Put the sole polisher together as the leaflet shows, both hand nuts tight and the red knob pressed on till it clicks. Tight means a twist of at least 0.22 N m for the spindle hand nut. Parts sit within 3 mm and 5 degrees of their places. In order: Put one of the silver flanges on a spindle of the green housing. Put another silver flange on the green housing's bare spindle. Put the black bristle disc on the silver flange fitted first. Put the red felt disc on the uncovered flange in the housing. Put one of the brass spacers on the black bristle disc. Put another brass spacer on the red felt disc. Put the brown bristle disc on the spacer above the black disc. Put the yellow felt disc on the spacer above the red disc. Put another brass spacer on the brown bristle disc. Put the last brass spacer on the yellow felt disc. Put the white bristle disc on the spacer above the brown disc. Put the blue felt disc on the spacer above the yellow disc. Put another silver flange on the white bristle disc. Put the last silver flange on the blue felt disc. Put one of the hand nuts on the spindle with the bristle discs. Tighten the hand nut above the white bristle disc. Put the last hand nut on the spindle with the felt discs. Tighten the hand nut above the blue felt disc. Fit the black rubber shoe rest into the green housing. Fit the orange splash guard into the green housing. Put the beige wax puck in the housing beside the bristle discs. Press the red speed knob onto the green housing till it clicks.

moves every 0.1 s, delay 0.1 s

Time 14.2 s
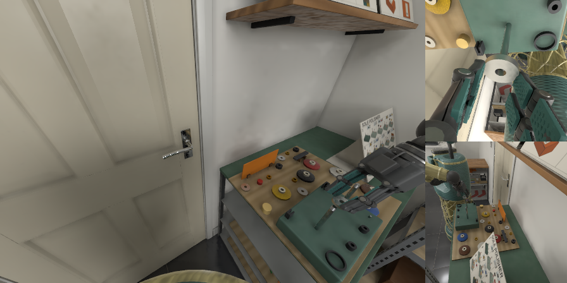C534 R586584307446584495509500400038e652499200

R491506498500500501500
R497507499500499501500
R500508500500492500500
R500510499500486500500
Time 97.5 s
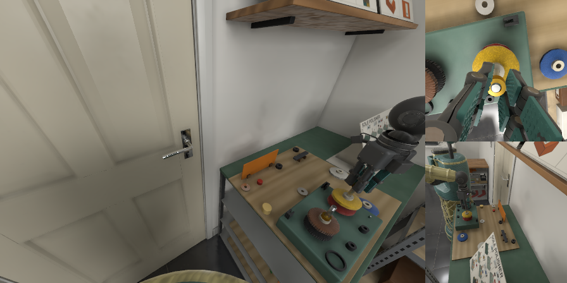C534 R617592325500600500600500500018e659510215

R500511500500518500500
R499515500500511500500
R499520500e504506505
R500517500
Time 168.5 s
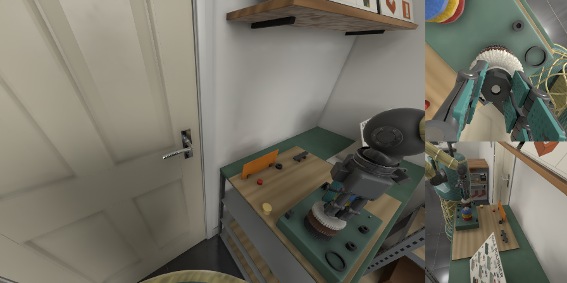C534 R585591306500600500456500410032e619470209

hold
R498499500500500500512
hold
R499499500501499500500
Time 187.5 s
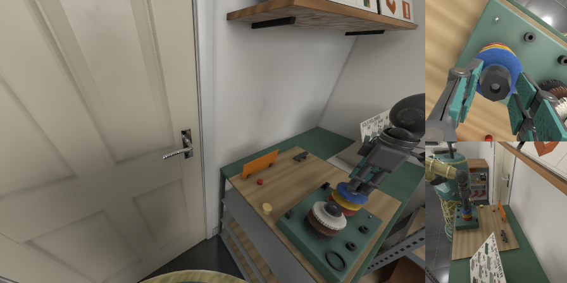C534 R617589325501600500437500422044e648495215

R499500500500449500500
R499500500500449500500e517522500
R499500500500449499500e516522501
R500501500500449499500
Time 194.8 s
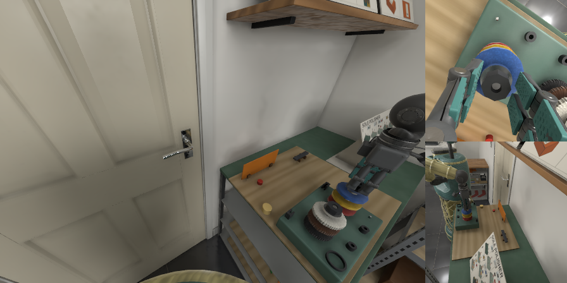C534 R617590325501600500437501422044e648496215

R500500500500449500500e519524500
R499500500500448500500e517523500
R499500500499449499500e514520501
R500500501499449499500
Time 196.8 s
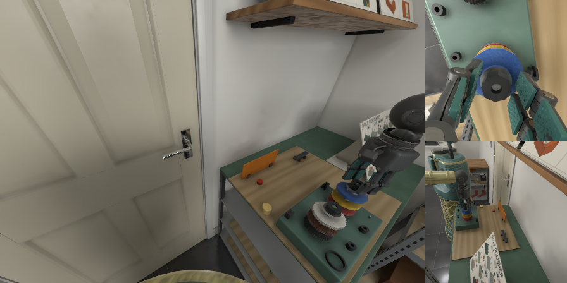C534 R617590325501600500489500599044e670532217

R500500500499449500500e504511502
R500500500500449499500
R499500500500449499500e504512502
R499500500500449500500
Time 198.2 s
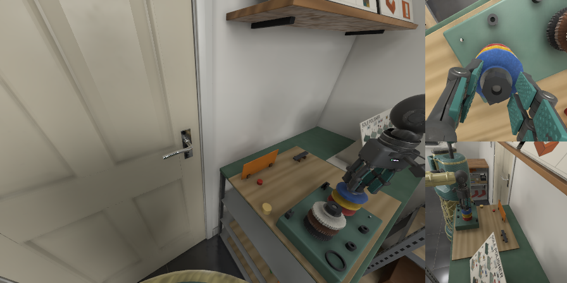C534 R617590325500600500402500520044e673541219

hold
R500500501500500500468
Re501503501
R500500500500503500500
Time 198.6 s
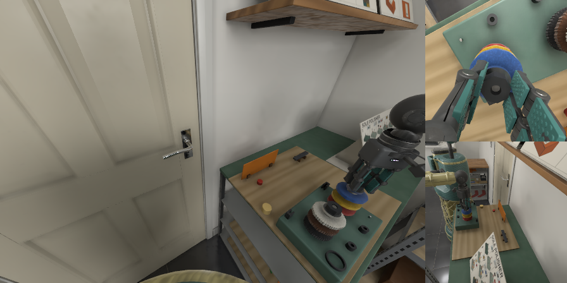C534 R617590325500600500402500520032e673541219

R500500500500520500500
R500500500500540500500e498493498
R500500501500549500500
R500500501500551500500e497490498
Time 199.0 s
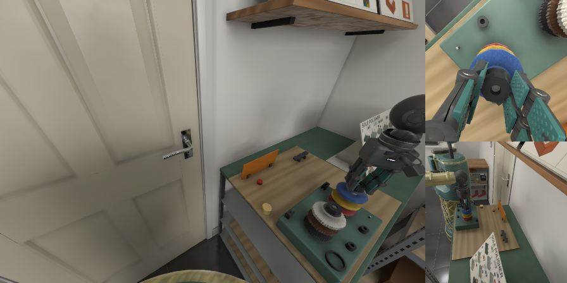C534 R617590325500600500413500549032e673540219

R500500501501552500500
R500500500501551500500e496490498
R500500500501551500500
R500500500501550500500e496490497
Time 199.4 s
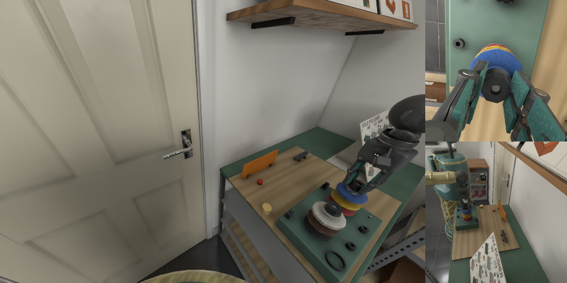C534 R617590325500600500474500596032e671535218

R501500500501551500500
R501500500501552500500e496489497
R501500500501551500500
R500500500501551500500e495488496
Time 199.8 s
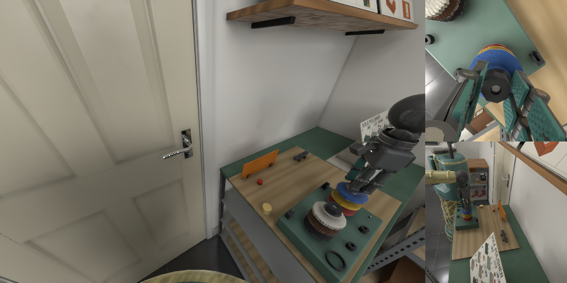C534 R617590325500600500549500587032e669530218

R500500500501552500500
R500500499501551500500e494487496
R500500499501551500500
R500500499500551500500e494486497
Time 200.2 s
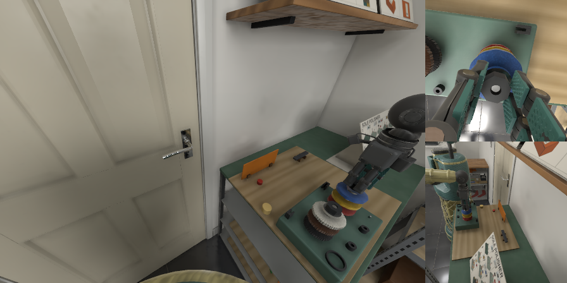C534 R617590326500600500596500527032e667524216

R500500499500551500500
R500500499501551500500e492485497
R500500499501551500500
R499500499500551501500e491484497
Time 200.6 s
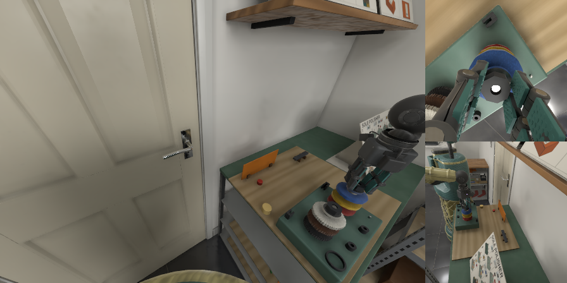C534 R617590326501600500587499451032e663517216

R499500499500551501500e491485498
R499500499501551501500
R499500499501551501500e488482497
R499500500501551500500e488483498
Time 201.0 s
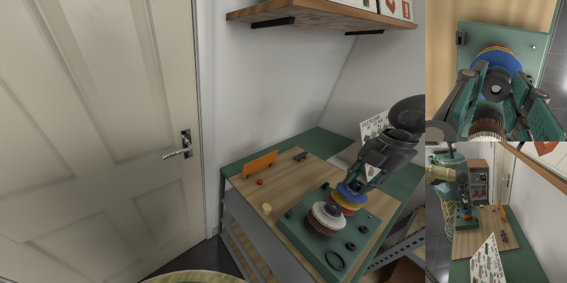C534 R617590325501600500527499404032e658509215

R499500500501550500500
R499500500501551500500e485479498
R499500500501551500500
R499500500501549500500e482478500
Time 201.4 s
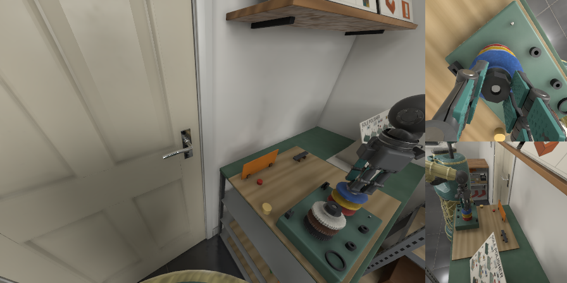C534 R617590325500600499451499413032e652500215

R499500500501532500500
R499499501501511500500
hold
hold
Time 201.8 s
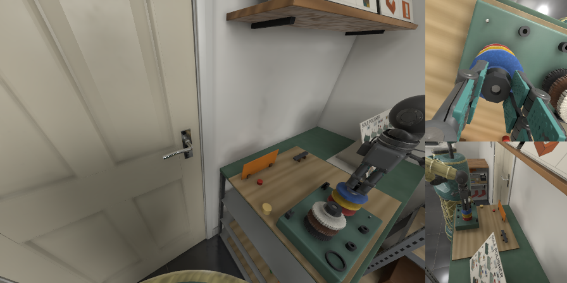C534 R617590325500600499416500445032e647494215

R499499501501500500512
hold
hold
hold
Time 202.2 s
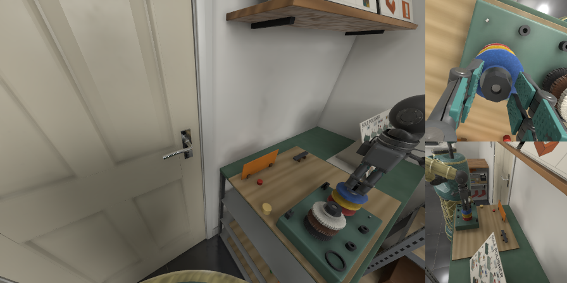C534 R617590325500600500416500445044e647494215

R500500500500490500500
R500500500500469499500e513515499
R500500500500454499500e519523498
R500501500500450500500
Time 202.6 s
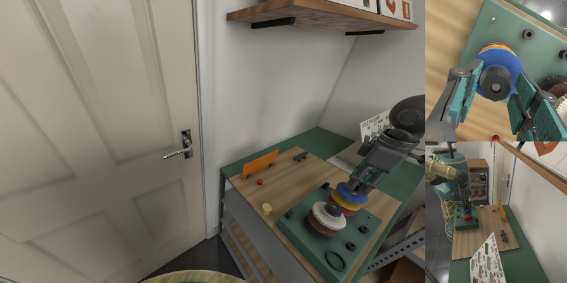C534 R617590325501600500430501428044e649497215

R500500500500450500500e517523500
R499500501500450500500
R500500500499449499500e515521502
R500500500499449499500
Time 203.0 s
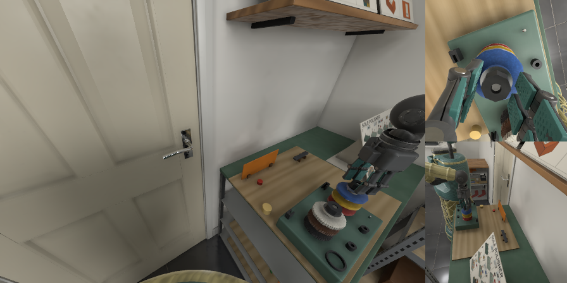C534 R617590325500600500500500400044e657506215

R499500501500449500500e512519501
R499500501500449500500
R499500500500449500500e510518502
R499500500500449500500
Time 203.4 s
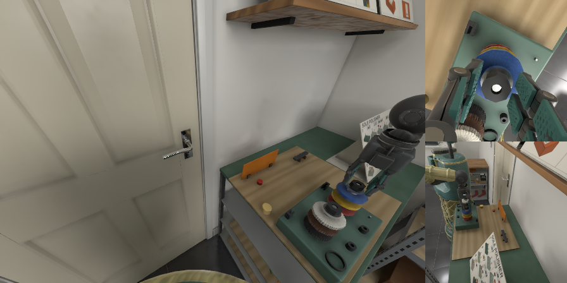C534 R617590326500600500571500430044e662514215

R500501500500450499500e509517502
R499500500500450499500
R499500500499449499500e507515502
R500500500499449499500
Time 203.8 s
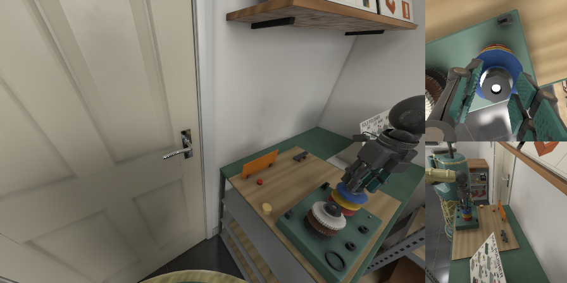C534 R617590325500600500600500500044e666522216

R500500500500450500500e506514503
R499500500500449500500
R499500500500449500500e506514502
R499500500500449500500
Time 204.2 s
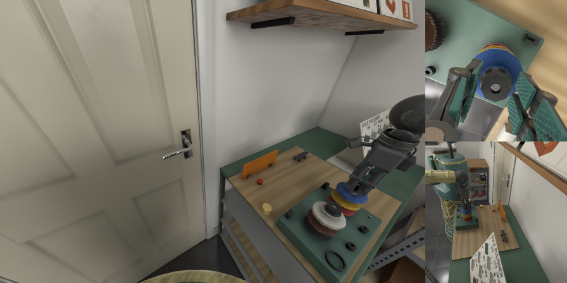C534 R617590325500600500570500571044e668528217

R500500500500449499500e505513502
R500500499500449499500
R499500499499449500500e505512502
R499500500500449500500
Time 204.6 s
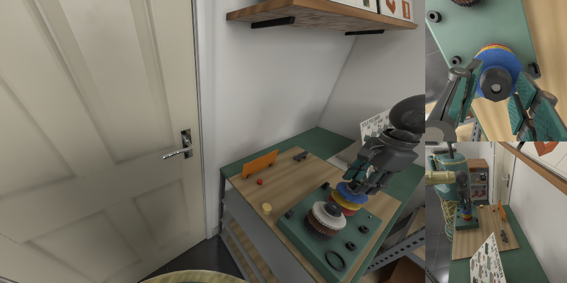C534 R617590325500600500499500600044e671533218

R500500500500449499500e504512502
R500499500500450499500
R500500501500449500500e504512502
R500500500500449500500
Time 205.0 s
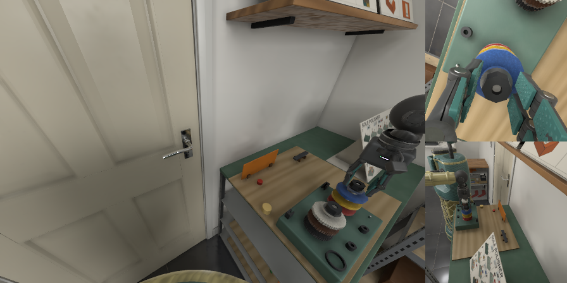C534 R617590325500600500429500571044e672538219

R500501500499459499500e503509503
R499500500500479499500
hold
hold
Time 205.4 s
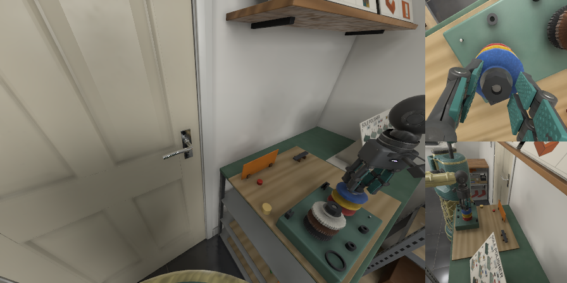C534 R617590325501600500402501521044e674542219

R500500500500501500460
R500500500499501500460
R499500500500500500460
R500499500500500500467
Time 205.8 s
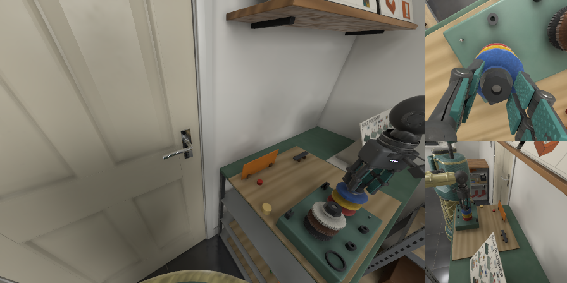C534 R617590325500600500402500521033e674542220

R500499500500502500500
R500500500500520500500
R500500500500540500500e498492498
R500500500500549500500
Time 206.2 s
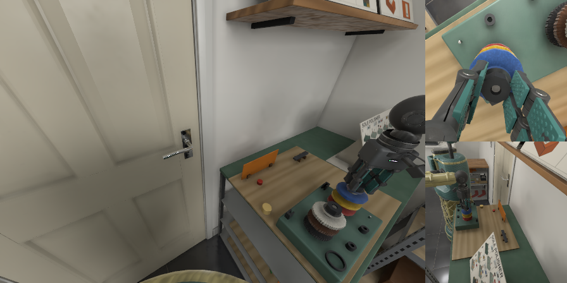C534 R617590325500600500406500533032e673541219

R500500500500551501500e496490499
R500500500501552501500
R500500500501552501500e496490497
R500500500501551501500
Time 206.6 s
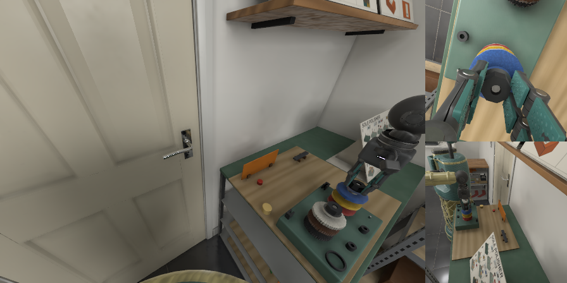C534 R617590325501600500455501589032e672536218

R500500500501551501500e497492497
R500500500501552500500
R500500500501552500500e496489496
R500500500501551500500
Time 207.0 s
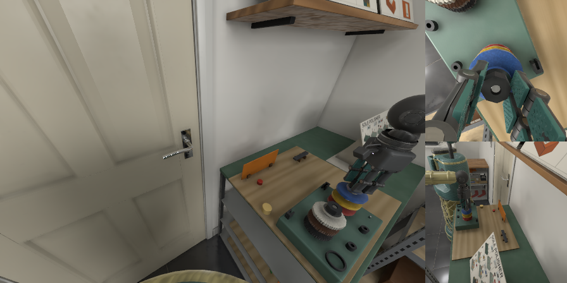C534 R617591325501600499531501595032e670531218

R500500500501552500500e496488495
R500500499501551500500
R500499499501551500500e495488495
R500500499501551500500
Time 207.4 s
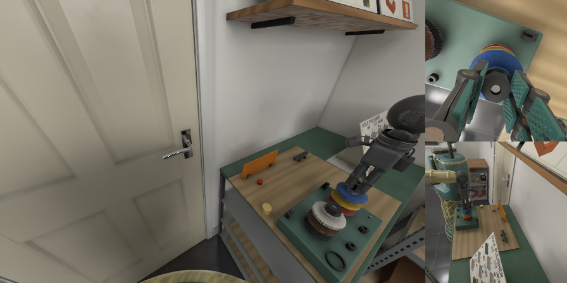C534 R617591325500600499589500546032e667525217

R500499499501551500500e493486496
R500499499501552500500
R500499499500552500500e492485498
R500499499500552500500
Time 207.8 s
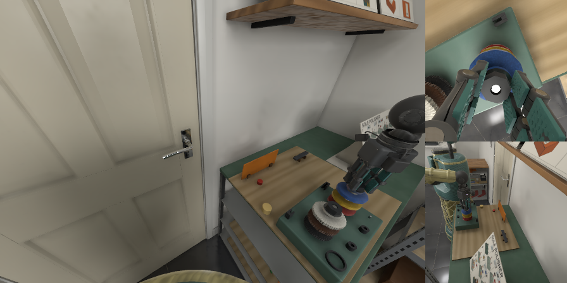C534 R617590325500600500595500470032e664519216

R499499499500551500500e491484498
R499499499500551500500
R499499499500552500500e489482498
R499499499501551500500
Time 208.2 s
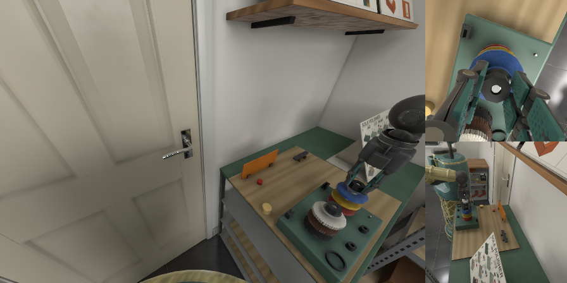C534 R617591325500600500545500411032e660512215

R499499500501551500500e488481498
R499499500501551500500
R499499500501551500500e485479499
R499499500501552500500
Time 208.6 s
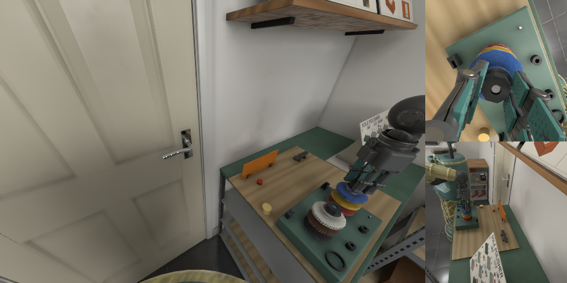C534 R617591325500600499470500405032e654503215

R499499500501549500500e482479499
R499499500501531500500
R499499500501512500500
hold
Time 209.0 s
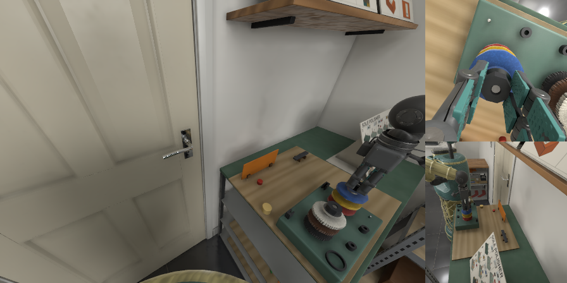C534 R617591325500600499417500444032e648495215

hold
R499499501501499500512
hold
hold
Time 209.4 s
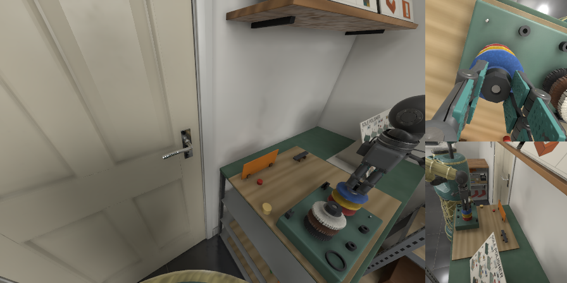C534 R617590325500600500416500445038e647495215

hold
R500500500500498500500
R500500500500481500500e509509500
R500500500500461499500e516518499
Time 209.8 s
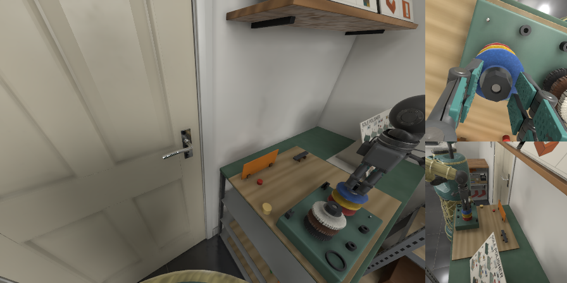C534 R617590325500600500417500444044e648495215

R500501500500451499500
R500501500500449500500e517523500
R499499500499449500500e518524500
R500500500499450500500
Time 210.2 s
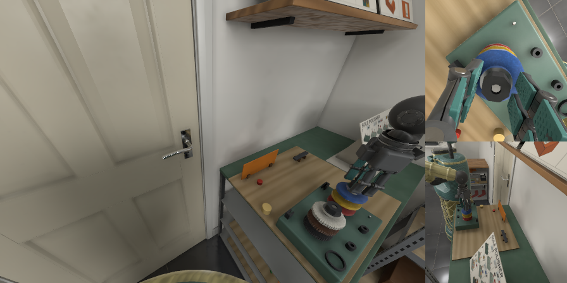C534 R617591325500600500471501404044e655504215

R500500501500449500500e513520501
R499500501500449499500
R500500500500449499500e511518501
R499500500500450500500
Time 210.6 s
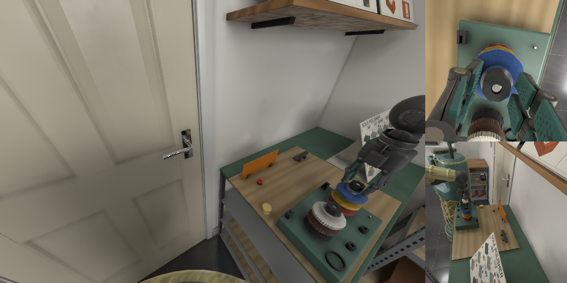C534 R617591325500600500547500412044e660512215

R499501500499450500500e510518502
R499500500500450499500
R499500500500449500500e508516502
R499499500500449500500
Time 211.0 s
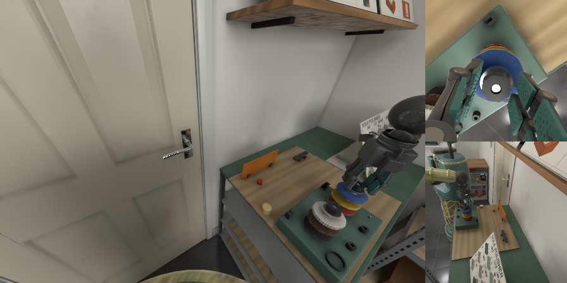C534 R617591325500600500595500470044e665520216

R500500500500450499500e507515502
R499500500500450499500
R499500500499449500500e506514503
R500500500499449500500
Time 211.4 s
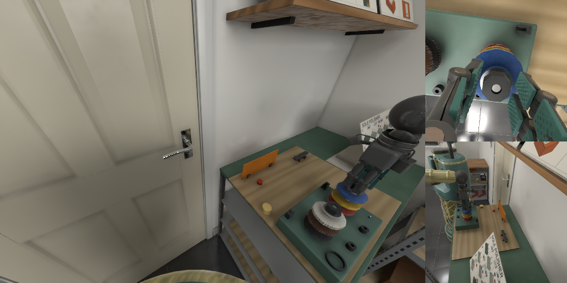C534 R617591325500600500589500545044e668526216

R500501500500450499500e506513502
R499500500500452499500
R499500500500469500500
R500500500500489500500
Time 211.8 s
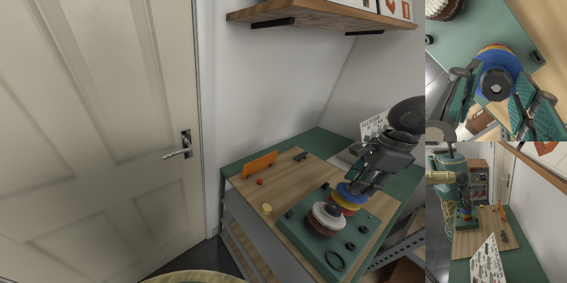C534 R617591325501600500533500594044e670531218

R500500500500498500500
hold
hold
R499499500500500500460
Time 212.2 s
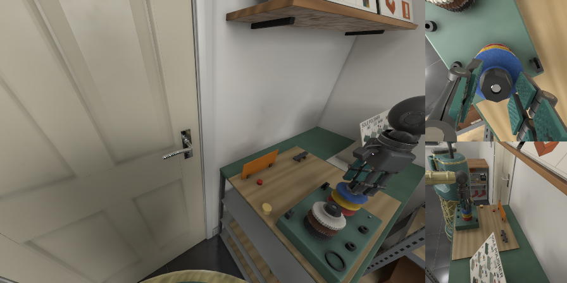C534 R617591325500600500523500597044e670532218

R499499500500500500460
R500500500500500500463
hold
R500500500500510500500e500501500
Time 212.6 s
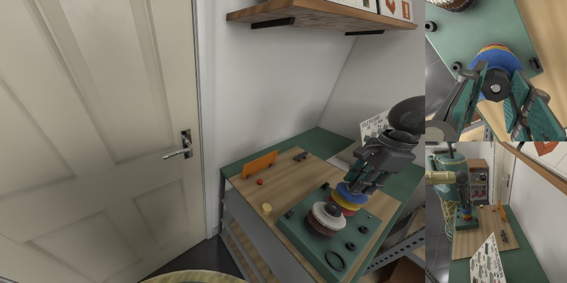C534 R617591325500600500523500597032e670532218

R500500500500530500500
R500500500500545500500e496490498
R500500500500550500500
R500500500500550501500e495488498
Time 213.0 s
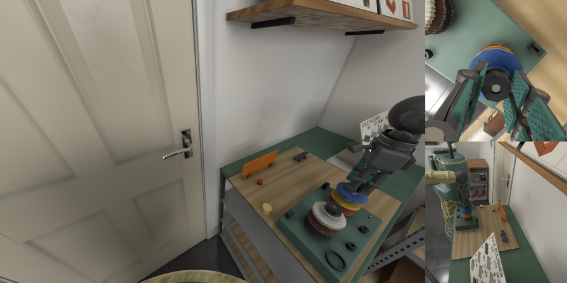C534 R617591325501600500567500575032e669530217

R500500500500550501500
R500500500500551500500e494487498
R500500500500550500500
R500500500500550500500e494487498
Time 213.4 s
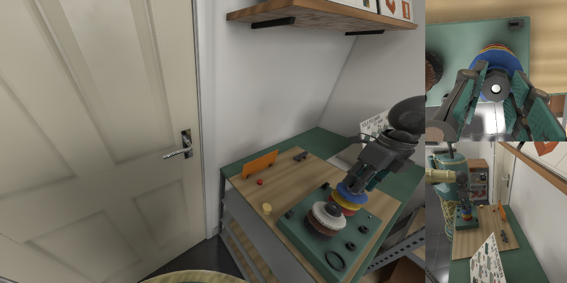C534 R617591325500600500600500507032e667524216

R500500500500550500500
R500500500500550500500e492485498
R500500500501550500500
R500500500501551501500e491485497
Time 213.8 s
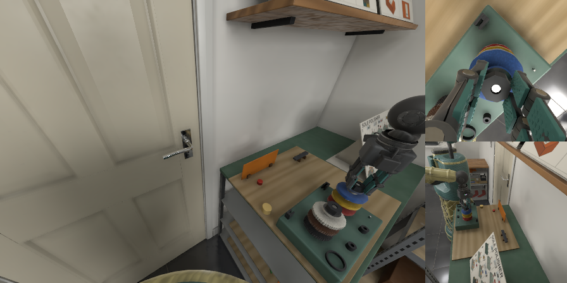C534 R617591325501600500577499436032e663517216

R500500500501551501500e492486498
R500500500501550501500
R499500500501550501500e489483498
R499500500501550500500
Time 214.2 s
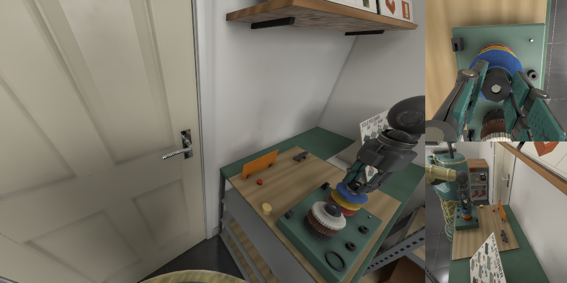C534 R617591325501600499510499401032e659509215

R499500500501550500500e487482498
R500500500501541500500
R500500500501522500500
R501500499500508500500
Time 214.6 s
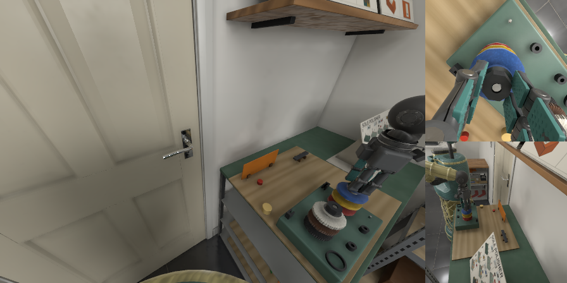C534 R617591325500600500450500414032e654502215

hold
hold
R500500499500499500515
hold
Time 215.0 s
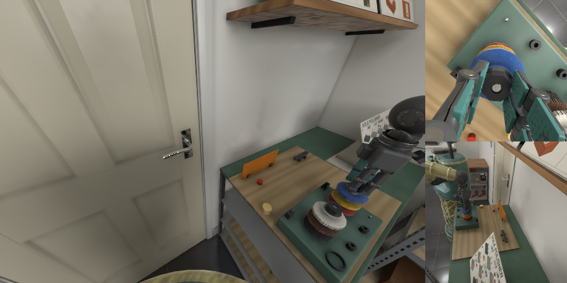C534 R617591325500600500446500416031e653501215

hold
hold
R499493501
R500481502
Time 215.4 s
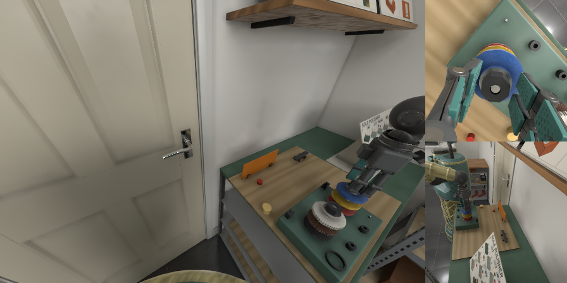C534 R617591325500600500447500416046e653501215

R500474510500498500493e496494503
R501475523500495499500e495496517
R503486537500491500492e494499531
R504500545499486500500e496506542
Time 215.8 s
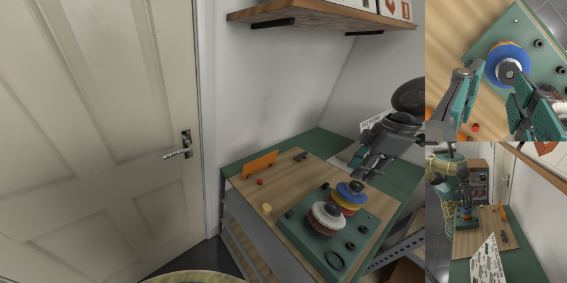C534 R618581332500600500451501413037e651499217

R505511549500482499500e498512547
R504518549501481500500e498515547
R504522546501481500500e499518545
R504524545501481499500e498520544
